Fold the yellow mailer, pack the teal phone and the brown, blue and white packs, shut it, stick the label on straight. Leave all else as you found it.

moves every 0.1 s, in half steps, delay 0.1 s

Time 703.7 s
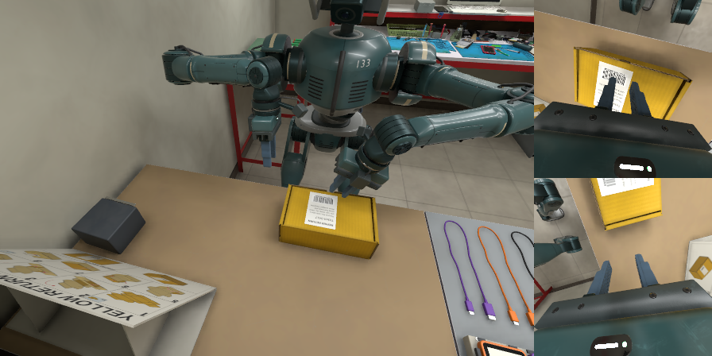C545 R497608376504598478476480405047e435568431 L544621358469594517591534477030e631570366

R478490504508500498500 L602462480e583490539
R481488506508500498500 L604462480e579498542
R481488506508500498500 L604460480e572498543
R480488504508500498500 L602462480
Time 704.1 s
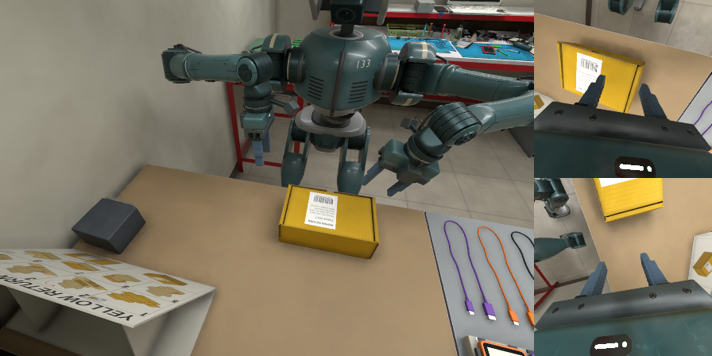C545 R493605377505599484476486404060e434567433 L566613354468593516591535477060e649568374

R480488504508502498500 L602462480
R482490503508500498500 L596464479
R488494502 L563476488
hold
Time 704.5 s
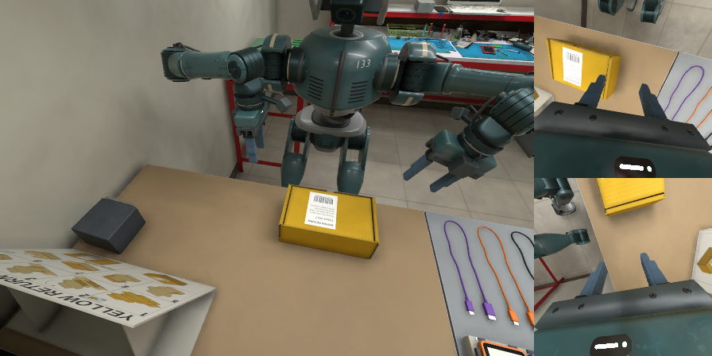C545 R489603378507599489476491403060e433567434 L586606350468593516591535477060e662569383

hold
hold
hold
hold
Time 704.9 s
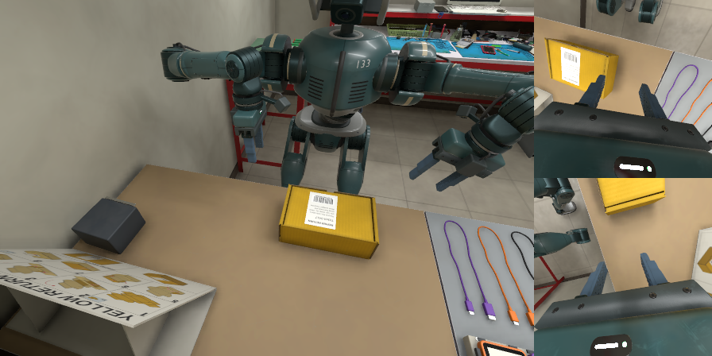C545 R488603378506599489476491403060e433567434 L587605350469594517591534477060e663569385

hold
hold
hold
hold
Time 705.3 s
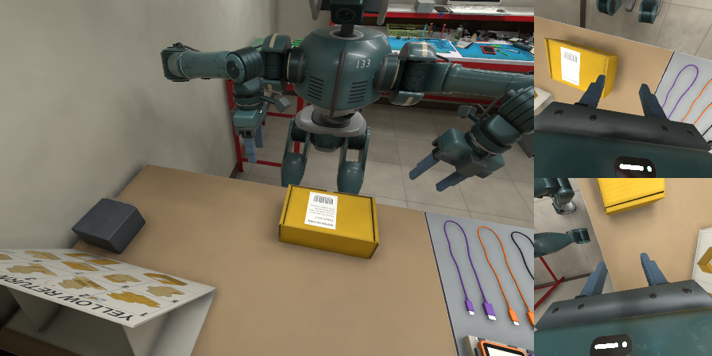C545 R488603378506599489476491403060e433567434 L587605350469594517591534477060e663569384

hold
hold
